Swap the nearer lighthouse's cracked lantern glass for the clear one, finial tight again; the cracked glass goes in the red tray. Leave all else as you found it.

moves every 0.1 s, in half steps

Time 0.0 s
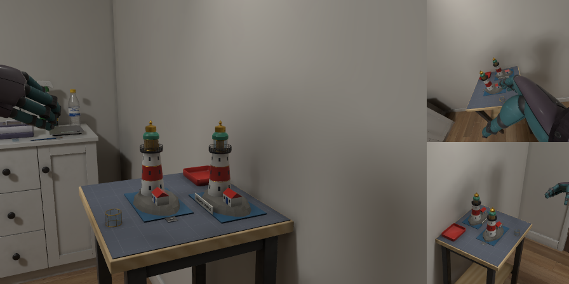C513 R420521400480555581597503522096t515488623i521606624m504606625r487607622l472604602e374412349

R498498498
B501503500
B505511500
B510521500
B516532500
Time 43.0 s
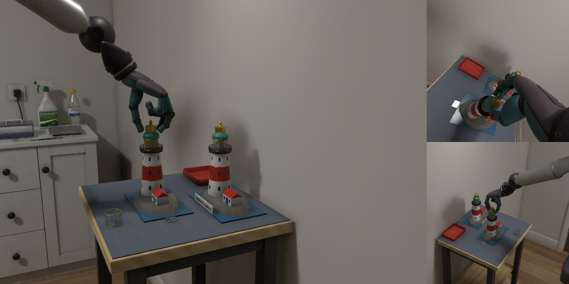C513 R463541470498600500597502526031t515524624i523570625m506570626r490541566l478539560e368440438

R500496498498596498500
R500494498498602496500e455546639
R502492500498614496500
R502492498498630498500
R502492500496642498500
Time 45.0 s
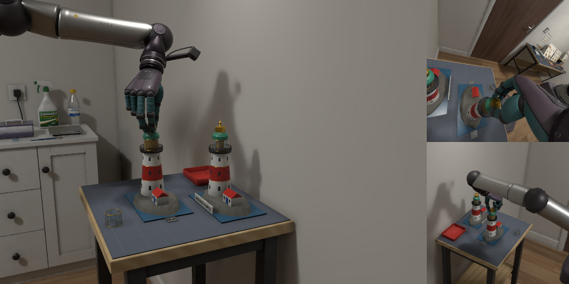C513 R464541470500600500488500401018t516529625i523561625m506562626r490540563l479539557e379475479

R498498498500366500500t500512497i499495499
R498498498500356500500t499513496i499494498m500493497r500500497
R498498498500352498500t499515496r500500497l500500498
R498498496500350498500l500500498
R496498496500354498500r500501497
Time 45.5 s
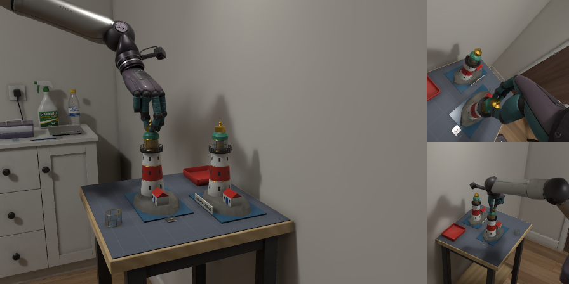C513 R464541470499600501574502432017t516529625i523560625m506561625r490540559l479539553e361455471

R496500496500368498500l500501498
R496500496500382496500
R496498496500392496500
R496498496500400496500t498514496r499501499l500501499e541462367
R498498496500406498500e545478375
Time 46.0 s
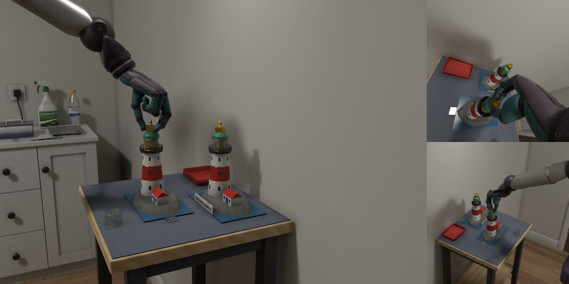C513 R464541470499600500600501509017t516530624i523561625m506561625r490541557l479540551e365442445

R498498494502408498500e549490383
R500498494502410498500
R500498494502410498500
R500498494502408500500t497513496i499493498m500492497r500501499l500501500
R500498496504394500500
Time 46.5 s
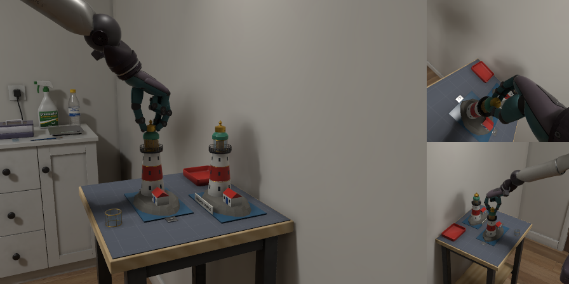C513 R464541470500600498576501565017t516530624i523562625m506562625r490542556l478541551e375441423

R500496496504376500500
R502496496504362500500
R502496494504354500500
R502496494504352502500
R502496494502350502500
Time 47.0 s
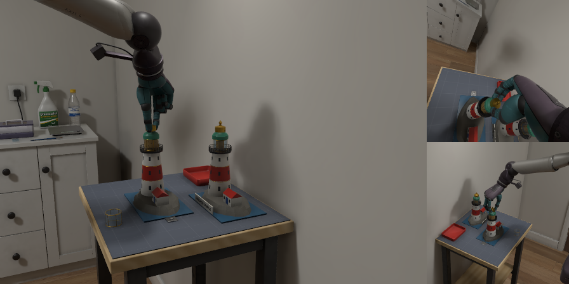C513 R463541470501600499495501600017t514529624i523560625m506561625r490543556l478542551e394455409

R502498494502350502500
R502498496502352502500
R502498496500370502500
R502498496500392502500t498512497i499495499m500493498
R502498496500428502500t499505499i500498499m500497499
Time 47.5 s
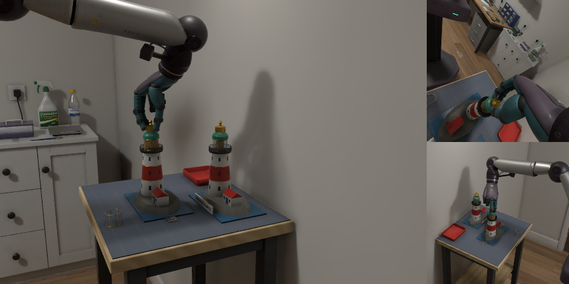C513 R464541470501600500416500554017t515530624i524562625m506562626r490543556l478542551e411475419

R500498498t500499500i500500499m500500499
R500498498498502500500t500496500i500502499m500502499
R500498498498538500500t500494500i499504500m500504500
R500498496500578500500t500493500i499507500m500508500r500499504l500499503
R498498496500612500500t500497500i500507500m500506500e447418431
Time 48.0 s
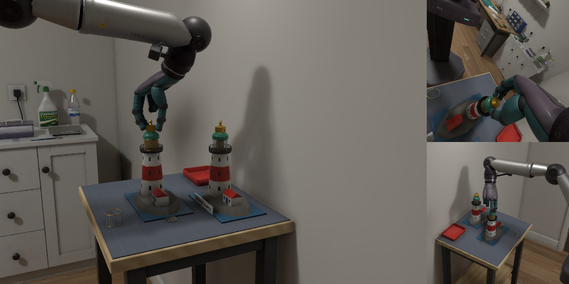C513 R464541470500600500417500555028t515524624i523567625m506567626r490542556l478542551e411475419

R498496496500634500500i500504500r500498507l501498506
R496496496502646500500t500501500r500499504l501499503
R498498496502650500500i500499500l500500503
R498498496502650500500r500500502l500500502
R498498496502650500500r500500502
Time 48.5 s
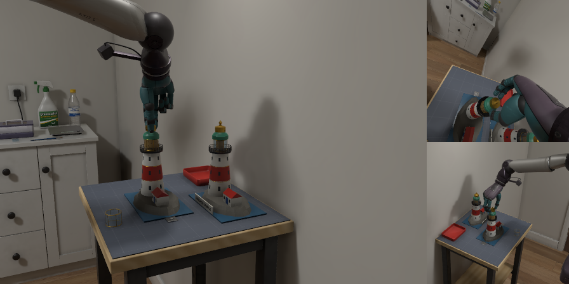C513 R464541470500600499496501600032t515523624i523570625m506570625r490541563l478540557e394455409

R498498494502650500500r500500502
R498498494500638498500r500500502l501500501
R498498496500620498500
R498496498500606496500
R500496498502596496500l500499501
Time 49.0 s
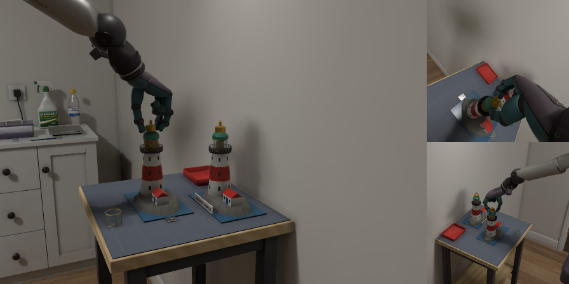C513 R464541469498600499577502564032t515524624i524570625m506570625r490541565l479540559e376442422

R500494498502592496500e438488613
R500494500500590498500e444498615
R500494500500590498500
R500494500498594498500e451524629
R500494498498598498500
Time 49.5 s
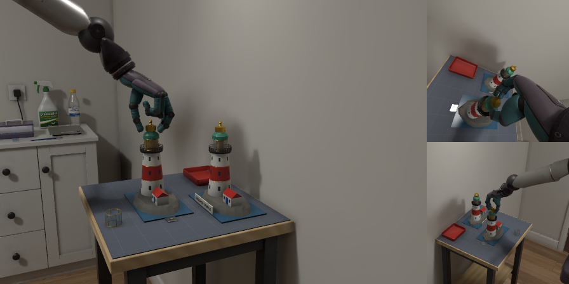C513 R464541469498600501600501507032t515524624i524570625m506570625r490541566l478539559e365441445

R500492498498606498500
R500494498498622498500
R500494500496636498500
R500494500496644498500
R500494502496648498500
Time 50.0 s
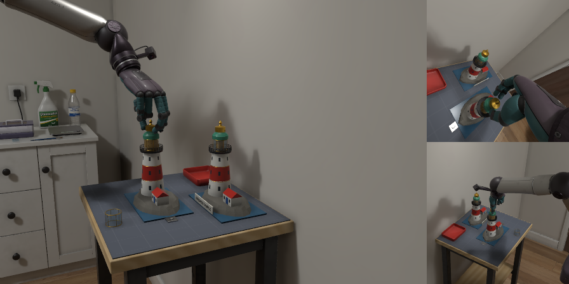C513 R464541469499600501572501431032t515524624i524570625m506570625r490541566l478539559e361455470

R498496500498650500500
R496498500498646500500t500505500i500496500m500495500
R496500500498636502500
R494500500498612504500t500505500m500495500
R496500498498574504500t500505500i500496500m500495500
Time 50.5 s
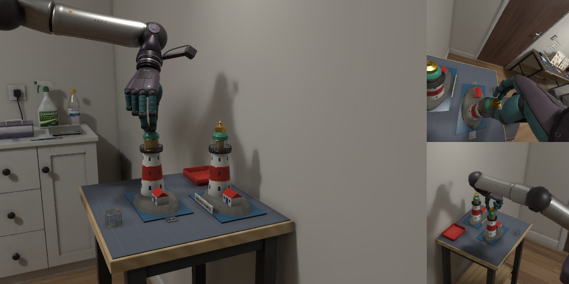C513 R464540470501600500486501401024t515527625i524566625m506566625r490541566l478539559e379475479

Rt500499500m500495500
Ri500496501m500499500
Ri500496500
Ri500495500
R498500498502498500500t500502500i500498500m500499500
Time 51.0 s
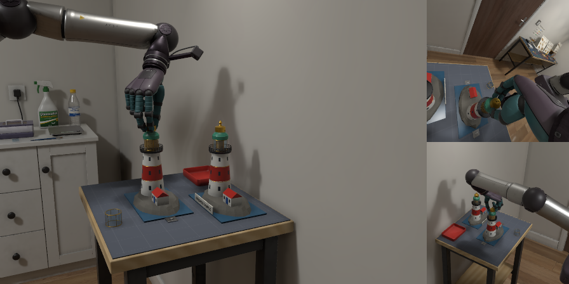C513 R464540470500600500469500405021t515527625i524562626m506564626r490541566l478539559e384478477

R498500498502472500500t501507499i500497499m500496499
R498498498502438500500t501509498i499496498m500495498r500500497l501500497
R498498498500400498500t501507498m500496498
R498496498500374498500t500508498r500500497
R498496498498358498500t499509498i499496499m500496499r500500497l501501497
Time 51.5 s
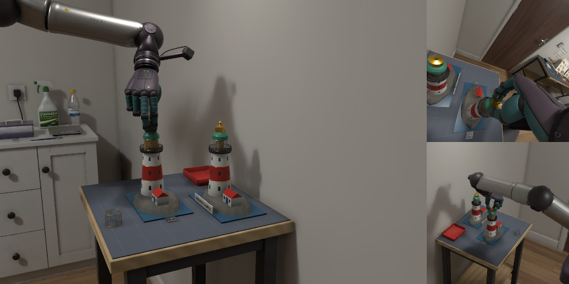C513 R464541470500600501512501401018t516528624i524561625m506562625r490540563l479539557e373469479

R498496498498352498500t499510498i499495499
R496498498498350498500t499512497m500495498r500500497
R496498496500350498500t499513496i499494498r500501497l500500498
R496500496500360498500l500500498
R496498496500374498500t498513496r500501497l500500498
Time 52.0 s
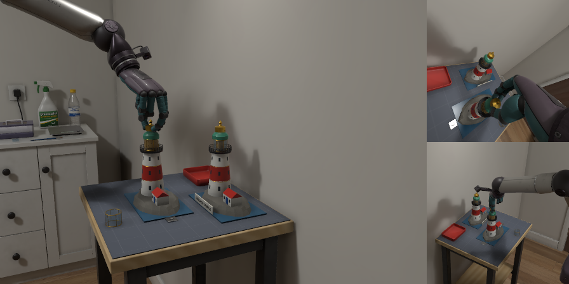C513 R464541470499600501590502457017t517529624i523560625m506562625r490541559l479540553e361449463

R496498496500388498500l500501498
R496496496500398496500e535458369
R498496494500406496500t497512497r500501499e541472375
R498496494500410496500e544484383
R498496492502410498500e551496383
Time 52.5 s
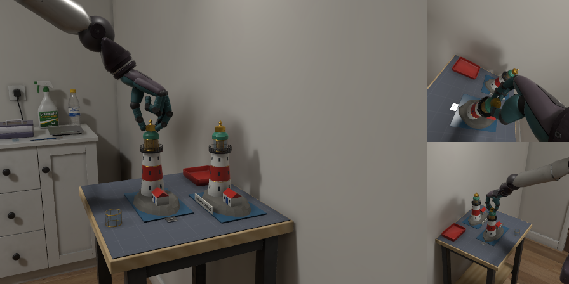C513 R464541470499600499596501527017t516530624i524561625m506563625r490542557l479541551e367440438

R500498492502410500500e558506385
R500496494502410500500
R502496494502404500500
R502496494504388500500
R502496494504370500500
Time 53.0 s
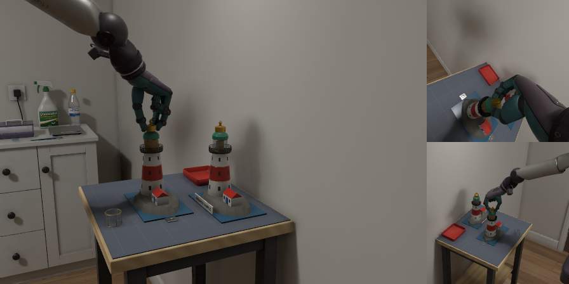C513 R463541470499600498561502579017t515530624i524561625m506563625r490542556l479541551e379443418

R502496494504358500500
R502496494504352500500
R502496494504350500500
R504496494504350500500
R504496496502350500500
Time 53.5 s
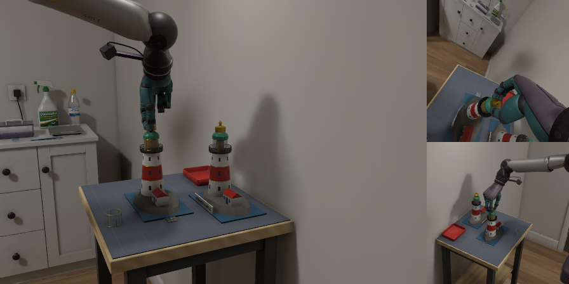C513 R463540470501600499467501594018t515529624i524561625m506563625r490542556l479541551e400461409

R504498496502358502500
R502498496500378502500
R502498498500406502500t498507498i499496499m500496499l500501500
R500498498498440500500t499501500i500499500m500499500l500501500
R500498498498476500500t500498500i500501500m500501500l500499500
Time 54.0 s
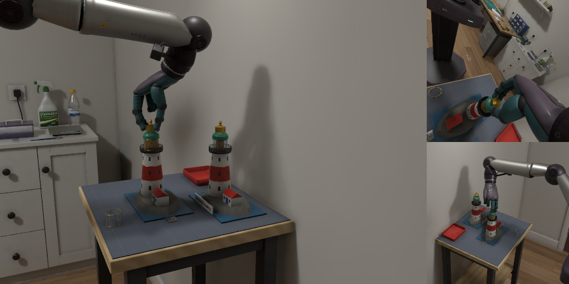C513 R464540469500600501410500543018t516530624i524562626m507564626r490542556l478542551e412478421

R500498498500516500500t500496500i500503500m500503500l500499500
R500498498500554500500t499494500i500507500m500506500r500500501l500499501
R498498498500594500500i499507499m500506499r500499502l501498502
R498496498500622500500t499497500m500503499r500498506l501499505
R496496496502640502500i500502500m500501500r500500505e419396434
